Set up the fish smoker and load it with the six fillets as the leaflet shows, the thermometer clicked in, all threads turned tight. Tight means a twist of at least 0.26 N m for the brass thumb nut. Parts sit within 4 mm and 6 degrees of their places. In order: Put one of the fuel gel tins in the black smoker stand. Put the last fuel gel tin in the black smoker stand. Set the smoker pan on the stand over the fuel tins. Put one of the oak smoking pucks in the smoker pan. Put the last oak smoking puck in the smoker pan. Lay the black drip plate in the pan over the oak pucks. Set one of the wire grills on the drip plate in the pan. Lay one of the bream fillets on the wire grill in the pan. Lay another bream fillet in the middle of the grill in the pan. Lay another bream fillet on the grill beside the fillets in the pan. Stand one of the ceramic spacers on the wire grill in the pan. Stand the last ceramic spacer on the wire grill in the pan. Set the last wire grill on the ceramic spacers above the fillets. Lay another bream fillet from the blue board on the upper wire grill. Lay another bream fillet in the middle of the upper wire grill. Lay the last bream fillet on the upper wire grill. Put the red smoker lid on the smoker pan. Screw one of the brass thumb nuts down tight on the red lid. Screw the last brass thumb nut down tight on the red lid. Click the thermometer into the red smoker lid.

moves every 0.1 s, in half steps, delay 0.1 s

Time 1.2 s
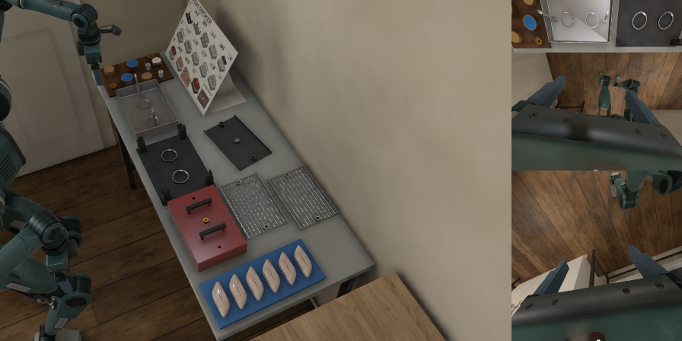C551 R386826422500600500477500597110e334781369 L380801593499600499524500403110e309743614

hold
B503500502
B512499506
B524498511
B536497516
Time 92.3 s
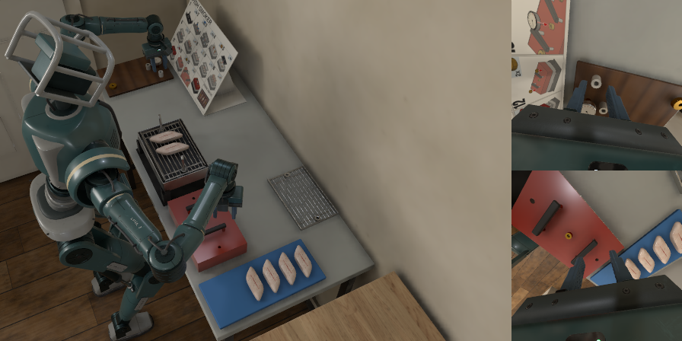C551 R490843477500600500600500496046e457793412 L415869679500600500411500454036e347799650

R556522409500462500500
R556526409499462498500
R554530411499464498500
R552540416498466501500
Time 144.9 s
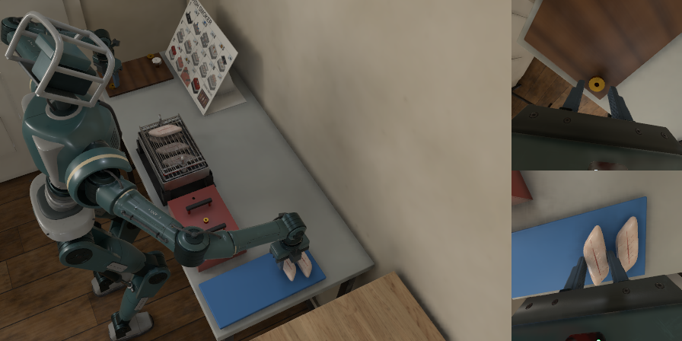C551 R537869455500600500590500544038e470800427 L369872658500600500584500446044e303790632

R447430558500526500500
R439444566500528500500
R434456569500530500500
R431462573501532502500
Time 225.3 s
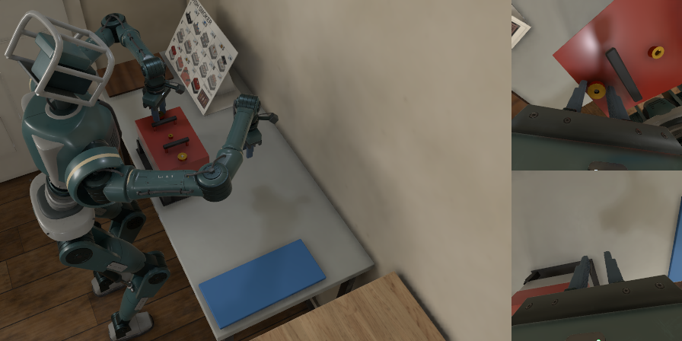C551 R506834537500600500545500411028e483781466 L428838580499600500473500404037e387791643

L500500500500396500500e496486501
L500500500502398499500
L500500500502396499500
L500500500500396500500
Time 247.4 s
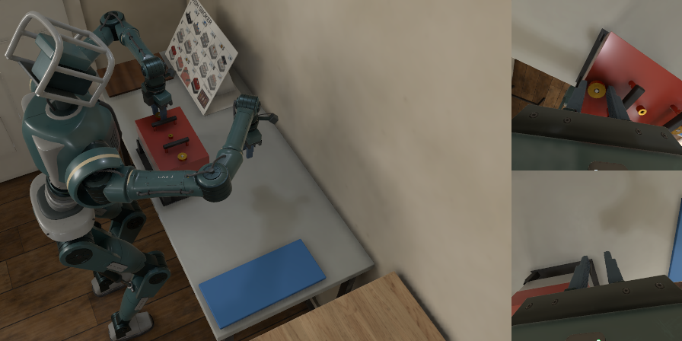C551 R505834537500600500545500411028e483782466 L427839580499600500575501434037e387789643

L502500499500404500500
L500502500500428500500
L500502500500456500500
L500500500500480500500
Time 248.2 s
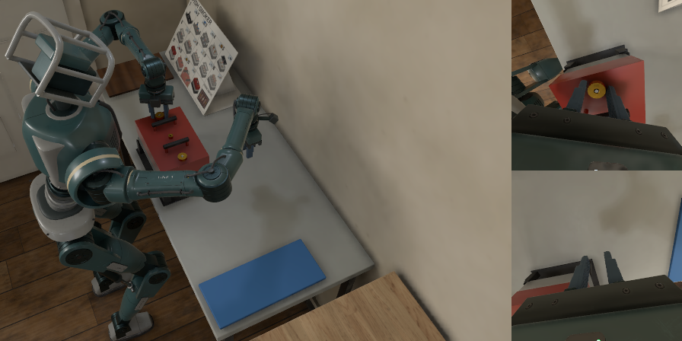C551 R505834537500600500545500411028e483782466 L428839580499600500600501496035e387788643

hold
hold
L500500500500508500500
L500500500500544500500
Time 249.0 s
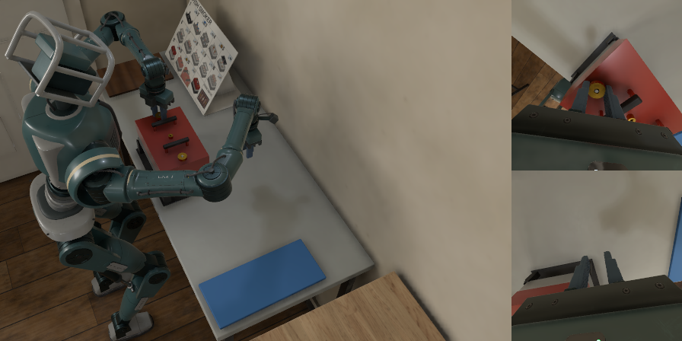C551 R505834537500600500545500411028e483782466 L428839580499600501580501440027e387789643

L500500500498602501500e498500501
L500500500498602501500
L500500500498602501500
L500500500498602501500
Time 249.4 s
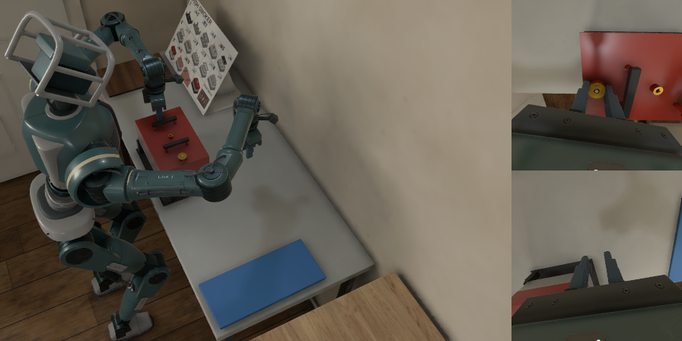C551 R505834537500600500545500411028e483782466 L428839580499600501515501401027e387790643

L500500500498602501500
L500500500499602503500
L500500500499602503500
L500500500499602503500e500500500
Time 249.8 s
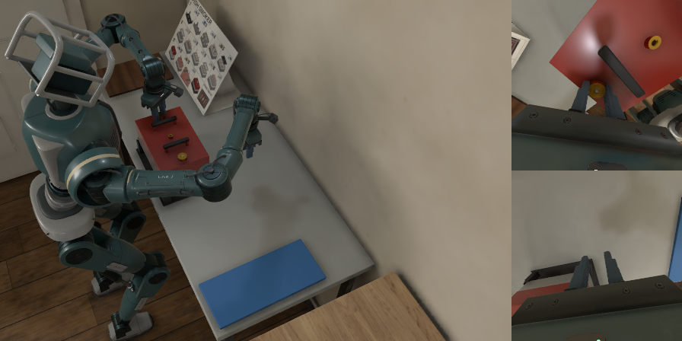C551 R505834537500600500545500411028e483782466 L428839580500600501441500419027e387792643

L500500500499602503500
L500500500499602503500
L500500500499602503500
L500500500499602503500
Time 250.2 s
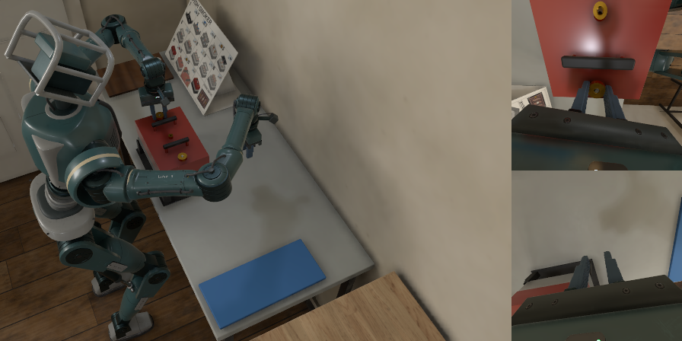C551 R505834537500600500545500411028e483781466 L428839580500600500401500483027e387793643

L500500500499602503500
L500500500499602503500
L500500500499602503500e502496499
L500500500501602502500
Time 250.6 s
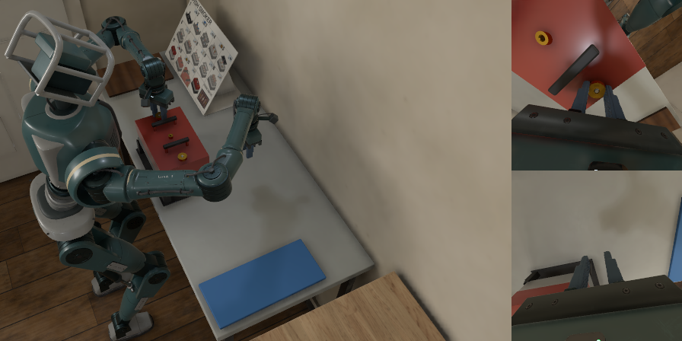C551 R505834537500600500545500411028e483782466 L428839580500600500418500557027e387794643

L500500500501602502500
L500500500501600502500
L500500500501594502500
L500500500501560502500
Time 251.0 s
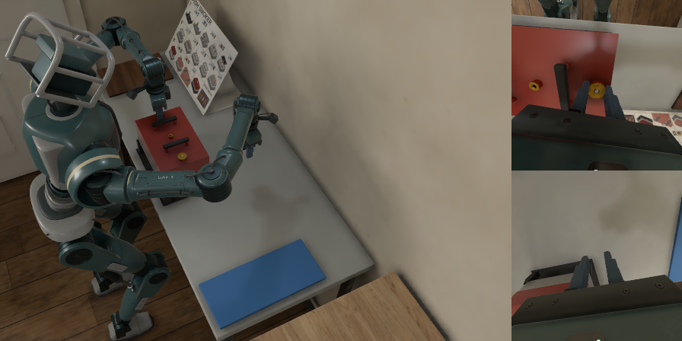C551 R505834537500600500545500411028e483782466 L428839580500600500479500598027e387795643

hold
L500500500500508500500
hold
hold
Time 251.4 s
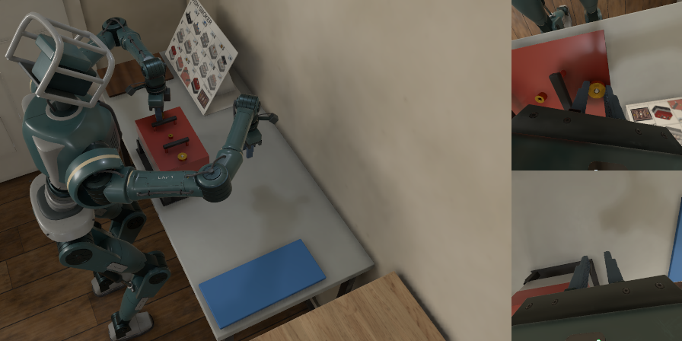C551 R505834537500600500545500411028e483782466 L428839580499600500495500600027e388795643

hold
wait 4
L500502500500520500500
L500502500500534500500
L500502500500528500500
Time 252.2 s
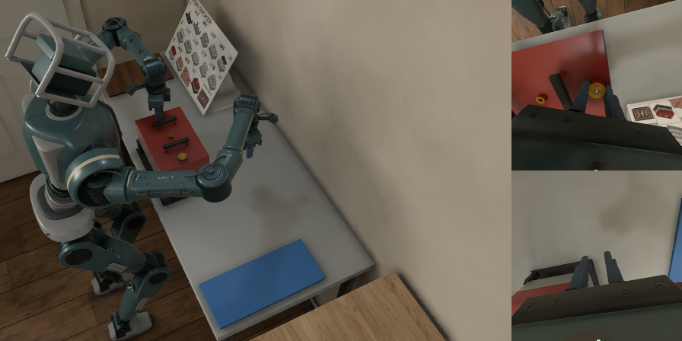C551 R505834537500600500545500411028e483782466 L428839580499600500500500600027e388796643

hold
hold
L498502501500506500511
hold
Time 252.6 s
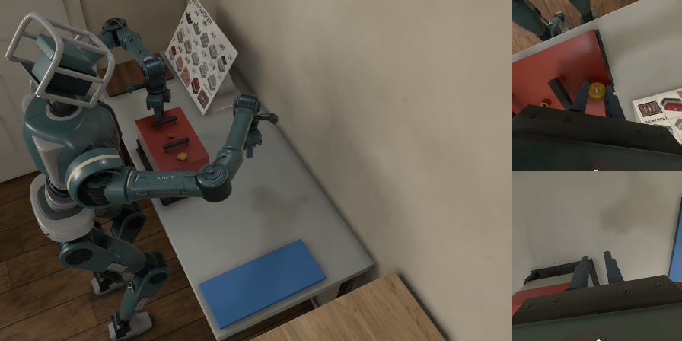C551 R505834537500600500545500411028e483782466 L428839580499600500510500599027e388796643

hold
hold
hold
hold
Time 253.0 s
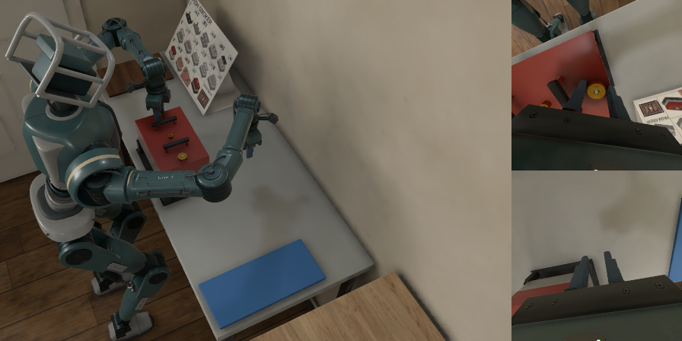C551 R505834537500600500545500411028e483782466 L427839580499600500512500599038e388796643

L500474504500498500500
L499454513500492500516
L495458538500480500500e467472514
L491474561500468500500
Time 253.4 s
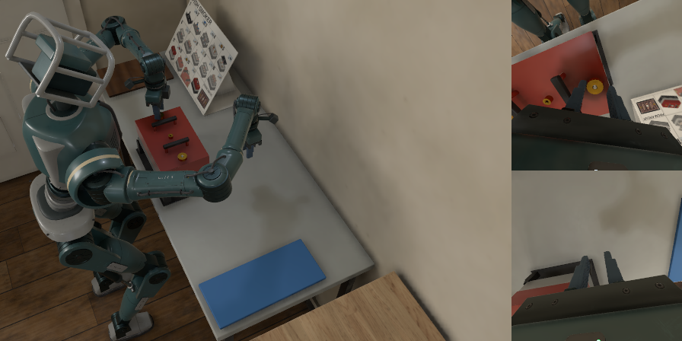C551 R506834537500600500545500411028e483782466 L427834581499600500510500600044e387793643

L489490573500464500500
L487504573500464500500
L489512573500464500500
L489516573503462501500
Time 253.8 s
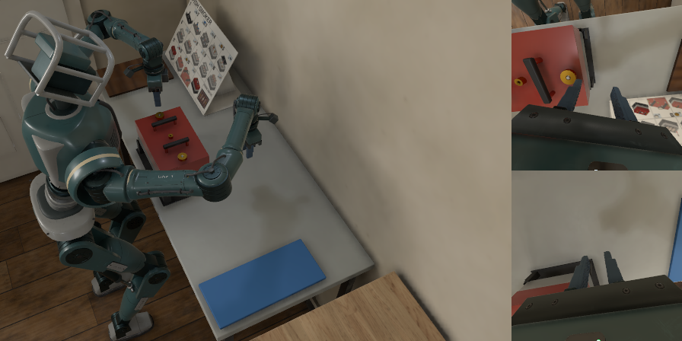C551 R506834537500600500545500411028e483782466 L425831596499600499484500599054e373792648

L488518571503462501500
L488520571500464500500
L488522571500464500500
L489524573502464499500
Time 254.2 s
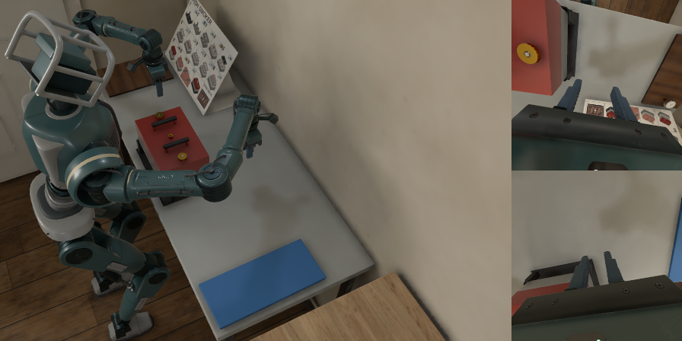C551 R506834537500600500545500411028e483782466 L423835612499600499457500590054e360794650

L489524573502464499500
L488524571500464500500
L488524571500462500500
L488524571502462499500
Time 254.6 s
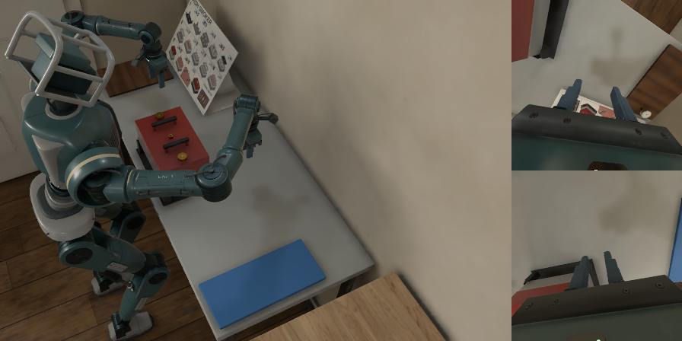C551 R505834537500600500545500411028e483782466 L420840627499600499434500575054e349795650

L489524573502464499500
L488524571500464500500
L490524570500464500500
L490524570502464499500
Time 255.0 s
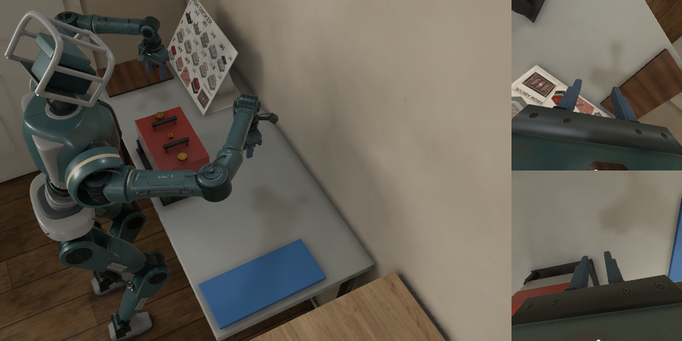C551 R505834537500600500545500411028e483782466 L418846643500600499415500553054e343796650

L488524571502464499500
L486524571501464502500
L488524571500464500500e498496501
L490524570502464499500
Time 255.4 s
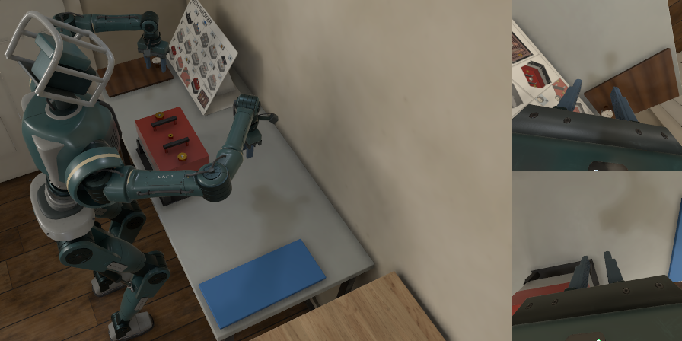C551 R505834537500600500545500411028e483782466 L415851659499600499404499527054e341797649

L490522570502464499500
L488526571502462499500
L488526571502462499500
L487526569500464500500
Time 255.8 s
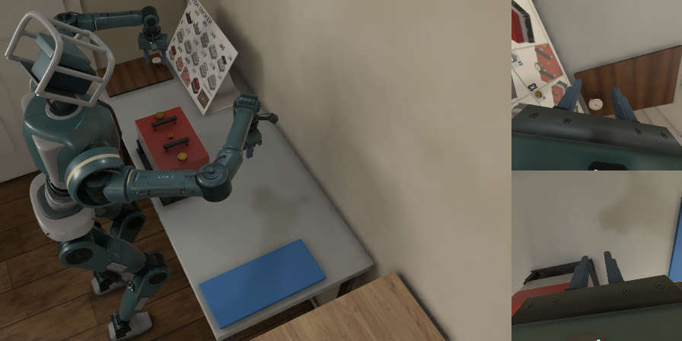C551 R505834537500600500545500411028e483782466 L413857675500600500400500499054e342797649

L490526566500466500500
L491528561502470499500
L493526545502478499500
L495522527502486499500
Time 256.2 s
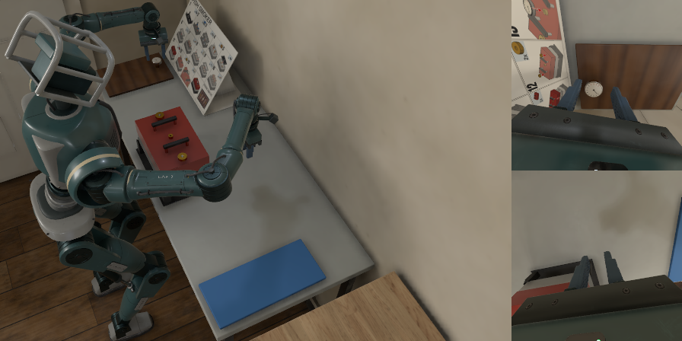C551 R506834537500600500545500411028e483782466 L411863689500600499404500473054e347799650

L498514511500492500500
hold
hold
hold
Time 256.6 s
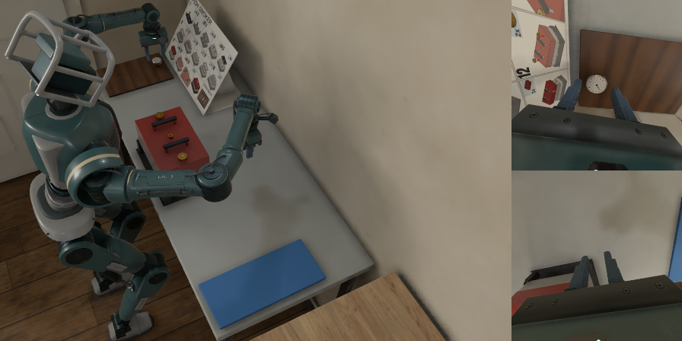C551 R506834537500600500545500411028e483782466 L410866693500600499406500466054e349801650

L501510502
L501522502
L500526500
L500522500503500501500
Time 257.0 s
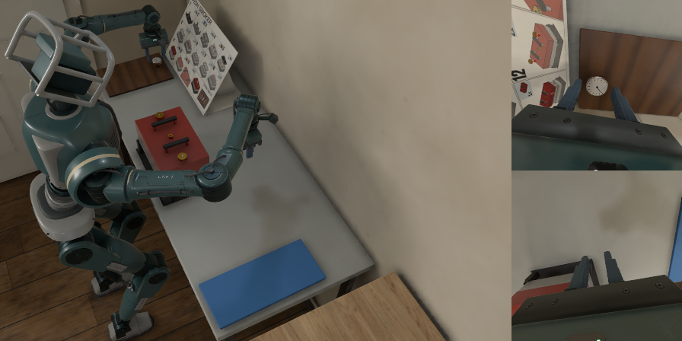C551 R506834537500600500545500411028e483782466 L410869693500600499406500466054e350802650

L500512500
hold
hold
L500500500500500500460
L500500500500500500460
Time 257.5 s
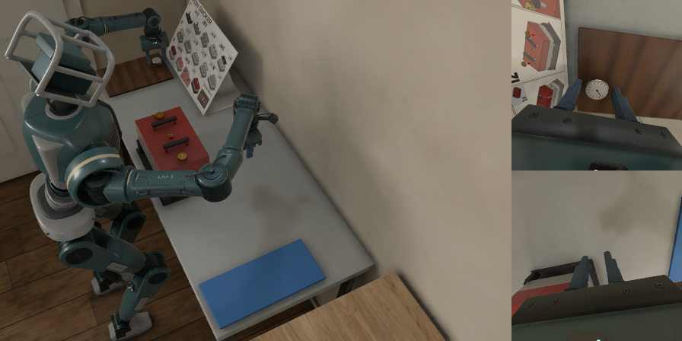C551 R505834537500600500545500411028e483782466 L410871693500600501406500466054e350802650

L500500500500500500460
L500500500500500500460
L500500500500500500490
L500500500500500500490
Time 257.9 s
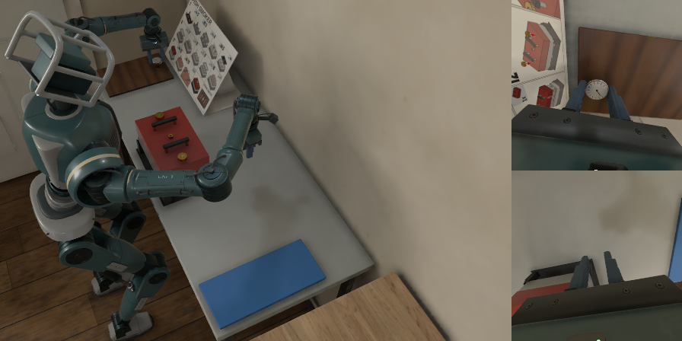C551 R505834537500600500545500411028e483782466 L410871693500600501406500466039e350802650

L500500500500500500490
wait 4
L500478500
L500454496
L506442476
L511442455
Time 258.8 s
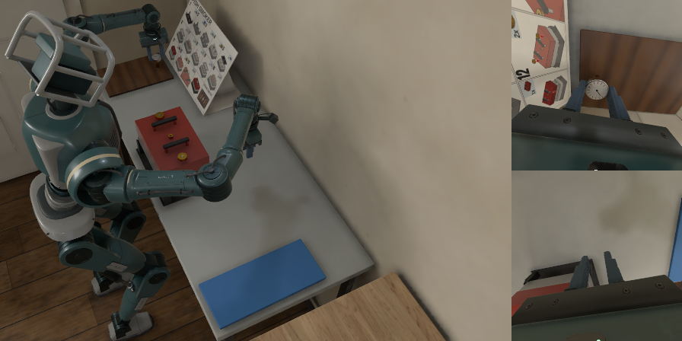C551 R505834537500600500545500411028e483782466 L410865692500600501406500466039e349801650

L515448430e472476500
L520458411
L523462402
L522464400
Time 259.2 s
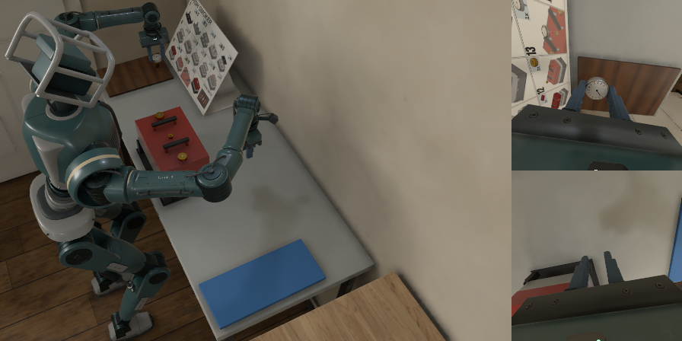C551 R505834537500600500545500411028e483782466 L414854676500600501406500466039e344797650

L522468400
L524468399
L524468399
L524468399
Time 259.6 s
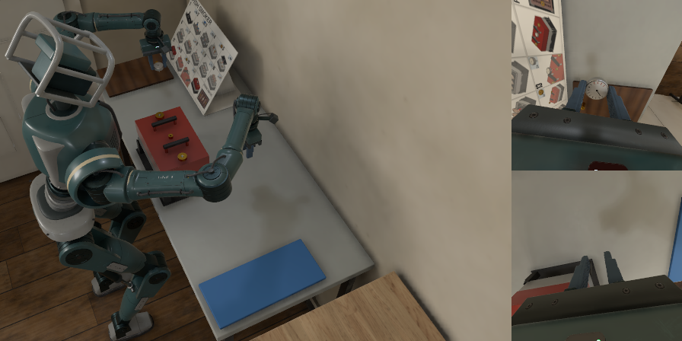C551 R505834537500600500545500411028e483782466 L419847654499600501406500466039e343796650

L522468400
L522468400
L522468400e548488503
L523468397
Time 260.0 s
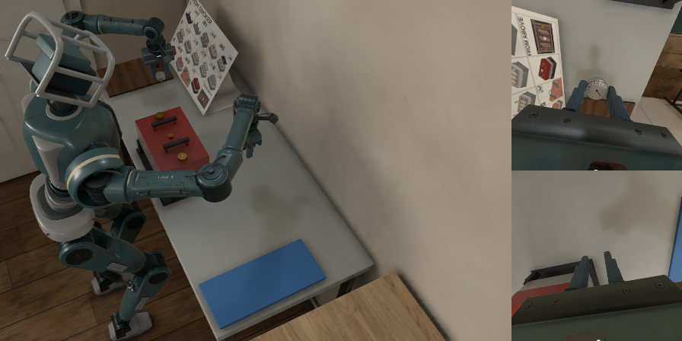C551 R505834537500600500545500411028e483782466 L423840632499600501406500466039e350795650

L524468399
L524468399
L522468398
L522468398
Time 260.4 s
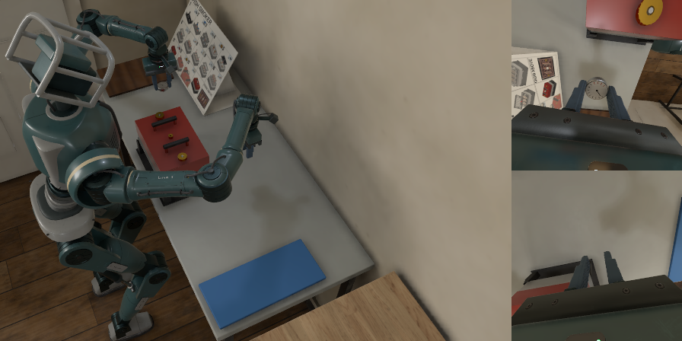C551 R505834537500600500545500411028e483782466 L428832609499600501406500466039e365793650

L522468400
L523468397e586462468
L522468398e581448461
L522468400e581454453
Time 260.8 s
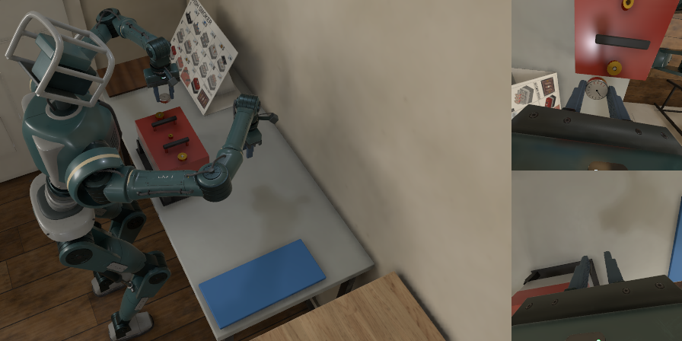C551 R506834537500600500545500411028e483782466 L433825587499600502406500466039e384787644

L522472400e581468444
L522476398e579470436
L521488402
L520500411
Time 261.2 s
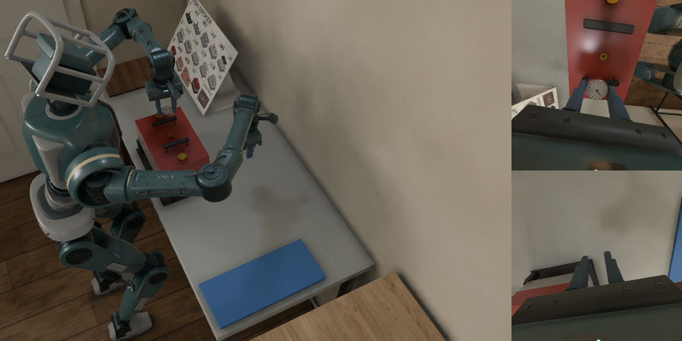C551 R506834537500600500545500411028e483782466 L438820565499600502406499466039e402779632

L513518444
L506528476
L502520493
L499506498498500501500
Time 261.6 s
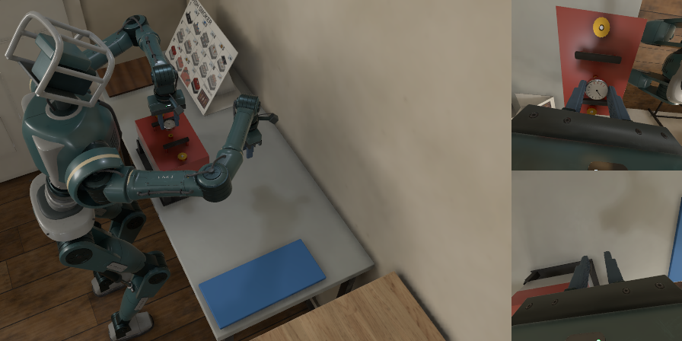C551 R506834537500600500545500411028e483782466 L440824554499600501406499466039e412778623

hold
hold
L498510507
L498522511
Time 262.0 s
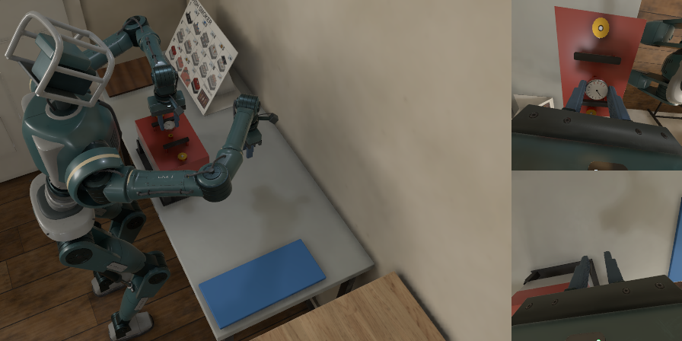C551 R506834537500600500545500411028e483782466 L440824554498600501406499466039e412779623

L499526515
L499526513
L498522507
L499518503
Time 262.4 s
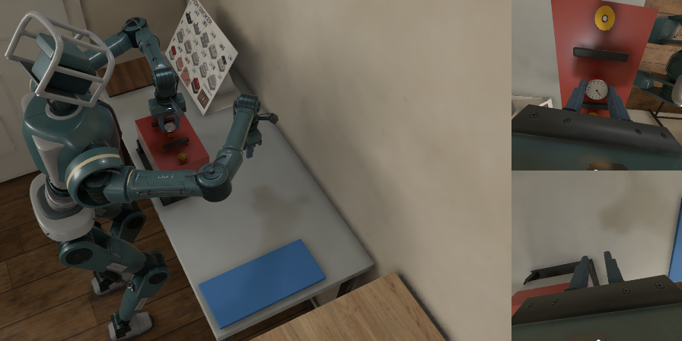C551 R505834537500600500545500411028e483782466 L439830557498600501406499466039e410782625

L501516502
L500516500
L500510500
hold
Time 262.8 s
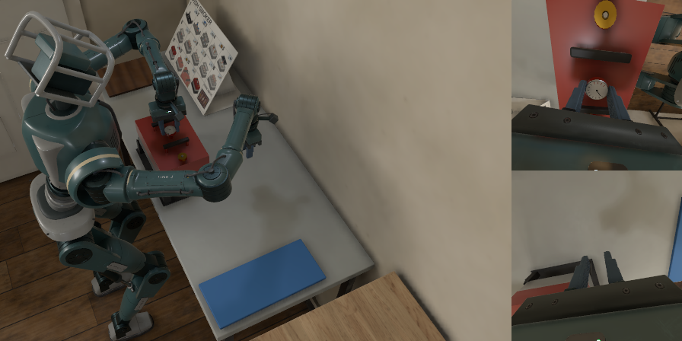C551 R505834537500600500545500411028e483782466 L439833557498600500406498466039e410785626

hold
L501510502
L501518502
L503522501
L503522501
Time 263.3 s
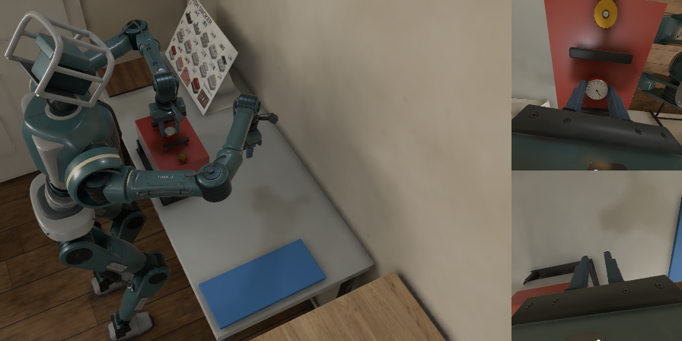C551 R505834537500600500545500411028e483782466 L439834557498600500406498466039e410786626

L503526501
L503530501
L501528502
L501534504
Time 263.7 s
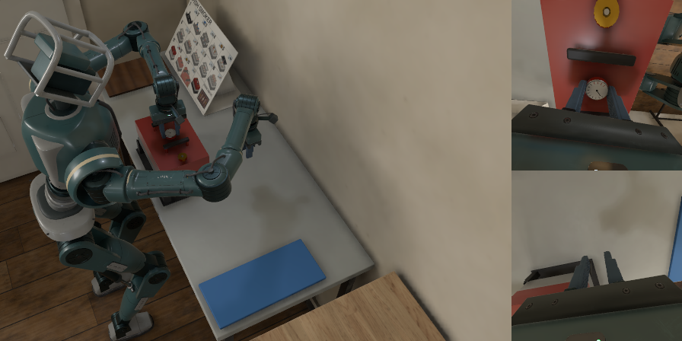C551 R505834537500600500545500411028e483782466 L439837557498600500406499466039e410787626

L501536504
hold
hold
hold
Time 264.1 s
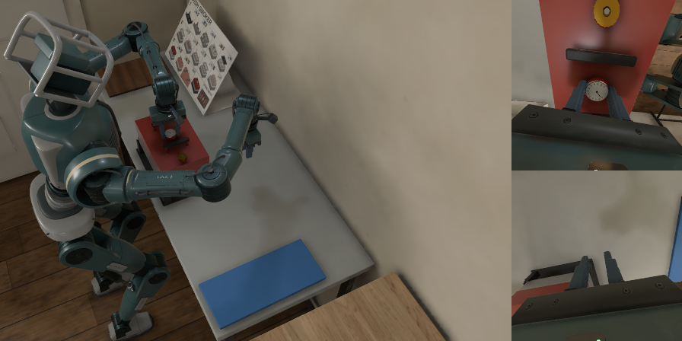C551 R505834537500600500545500411028e483782466 L439838557499600500406499466039e410788626

L503520503
L501514504
L501506504
L501500504e501492497
Le501492497
L503498501
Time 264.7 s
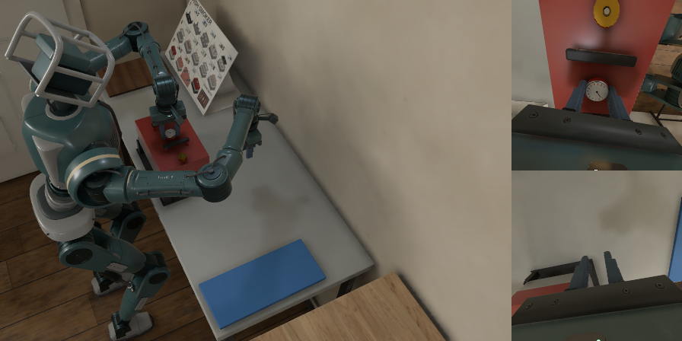C551 R506834537500600500545500411028e483782466 L439838557499600500406499466039e410787626

hold
hold
L501498504502500499516
hold
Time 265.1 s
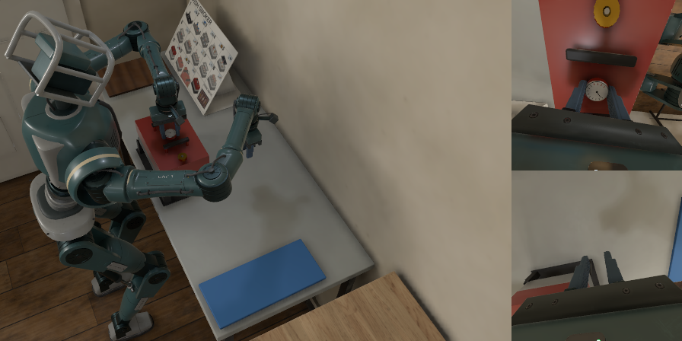C551 R505834537500600500545500411028e483782466 L439838557498600500406498466039e410787626

hold
hold
hold
hold
L500490500
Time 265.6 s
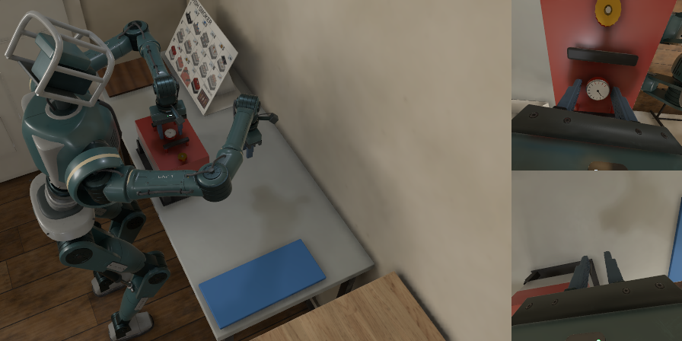C551 R506834537500600500545500411028e483782466 L439837557499600501406499466055e410786626

L499472503
L493454515
L482440537
L469440554
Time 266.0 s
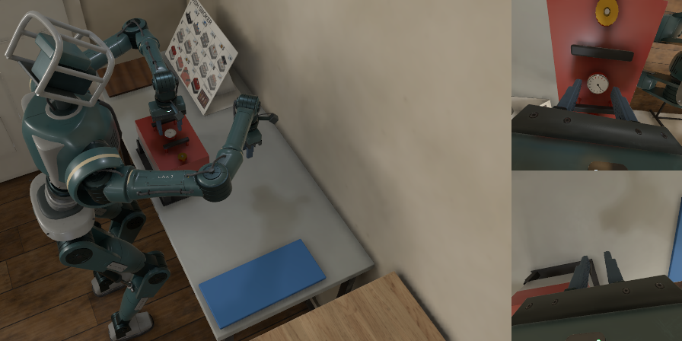C551 R506834537500600500545500411028e483782466 L439831559499600501406499466055e409784627

L463450567
L462460574
L460464577e420484549
L462470574e414474543
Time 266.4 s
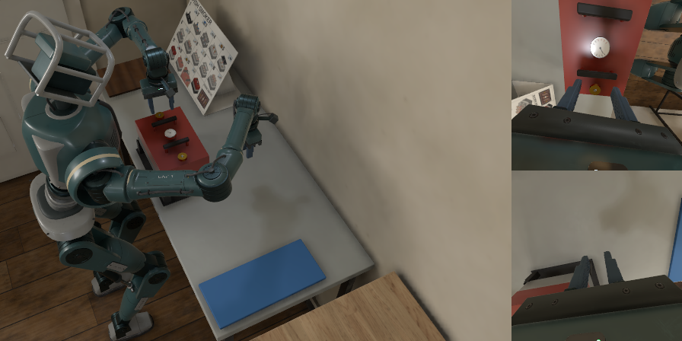C551 R506834537500600500545500411028e483782466 L432820573499600501406499466055e396780637

L466476568e418482537
L472482555e437496526
L479488540e457502516
L488494524
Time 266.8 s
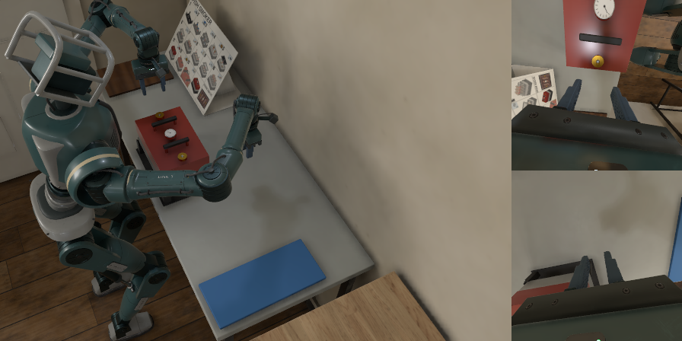C551 R505834537500600500545500411028e483782466 L424814588499600501406499466055e379777645

hold
hold
hold
hold
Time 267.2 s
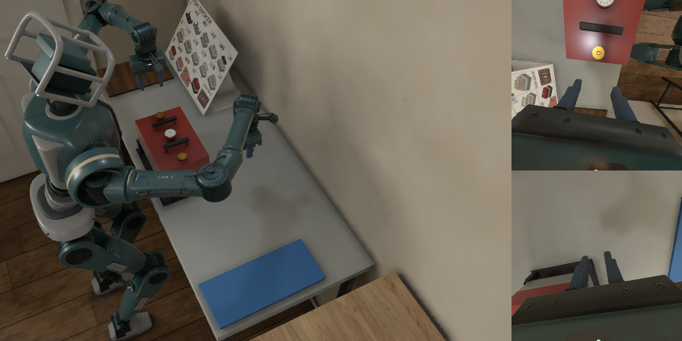C551 R506834537500600500545500411028e483782466 L422814591499600501406499466055e376777646

hold
hold
hold
hold
